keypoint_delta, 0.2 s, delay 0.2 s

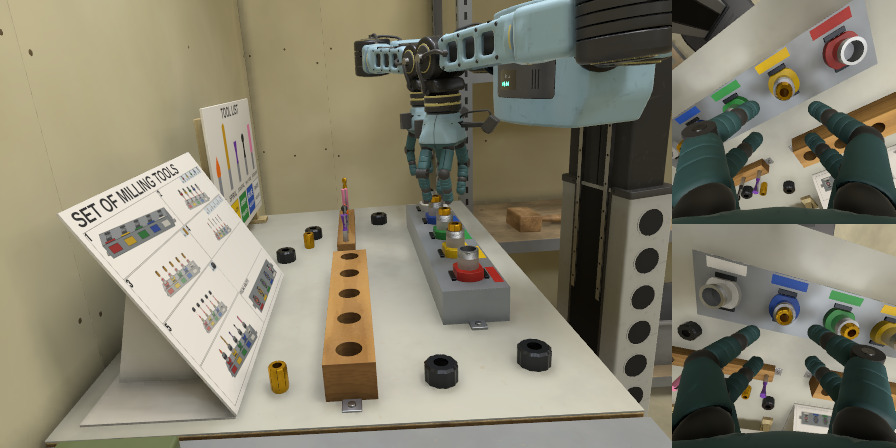R 175 205 1002, 0 100 0, 22 0 -98, 45, tips 19 -31 131, 19 31 131, -19 31 131, -19 -31 131. L 171 205 815, 0 100 -1, -53 -1 -85, 46, tips 19 31 131, 19 -31 131, -19 -31 131, -19 31 131. Base. Camera 376, -3 29 96, 100 9 0

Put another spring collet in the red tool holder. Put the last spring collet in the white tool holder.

R500500500499500504501500495i500501500m500500500r500500500 L500500500498500496503500503t500500500i500500500m500501500r500500500 B498557461
